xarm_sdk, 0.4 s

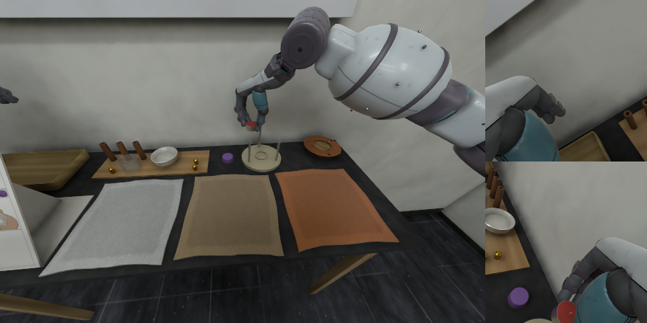R 727 -74 156, 1 0 -100, 77 64 1, 30, tips 22 31 153, 30 80 154, 6 82 154. L 659 557 259, 0 0 -100, -100 0 0, 119, tips 21 13 152, 30 -130 154, 6 -130 154. Base. Head -5 42. Camera 262 -7 411, 74 -6 -67, -9 -100 0
right.set_servo_cartesian([726.9, -74.0, 156.3, 179.5, 0.2, 129.9])
right.set_gripper_position(213)
right.move_thumb(21.5, 31.0, 153.1)
right.move_index(30.1, 80.3, 154.3)
right.move_middle(5.8, 82.1, 154.1)
left.set_servo_cartesian([658.6, 557.4, 259.1, -180.0, -0.1, -90.0])
left.set_gripper_position(850)
left.move_thumb(21.4, 13.5, 151.9)
left.move_index(29.9, -129.6, 153.6)
left.move_middle(5.8, -130.1, 154.5)
base.move(0.0, 0.0, 0.0)
head.move(-5.0, 42.0)

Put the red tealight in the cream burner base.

right.set_servo_cartesian([725.3, -114.4, 136.3, 180.2, 0.2, 129.0])
right.set_gripper_position(107)
right.move_thumb(22.4, 39.9, 151.4)
right.move_index(29.8, 73.8, 152.7)
right.move_middle(5.9, 78.8, 153.1)
left.set_servo_cartesian([658.7, 557.4, 259.1, -180.0, 0.0, -90.0])
